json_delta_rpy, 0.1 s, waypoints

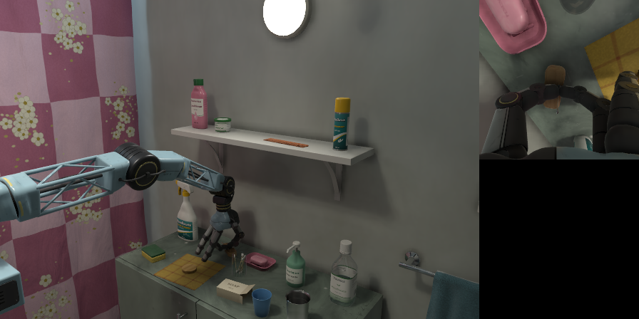R 1005 24 37, 7 -4 -100, -90 42 -8, 0, tips 0 -11 157, 30 113 167, 0 9 159, -30 118 163. Camera -119 -974 805, 75 62 -25, 64 -77 -1

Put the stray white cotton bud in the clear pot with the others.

{"arm": {"position": {"x": -0.4, "y": -0.4, "z": 6.6}, "thumb": {"thumb_x": 0.0, "thumb_y": 2.6, "thumb_z": -0.9}, "index": {"index_x": 0.0, "index_y": -3.8, "index_z": 2.0}, "middle": {"middle_x": 0.0, "middle_y": -3.5, "middle_z": -1.4}, "ring": {"ring_x": 0.0, "ring_y": -12.5, "ring_z": 8.1}}}
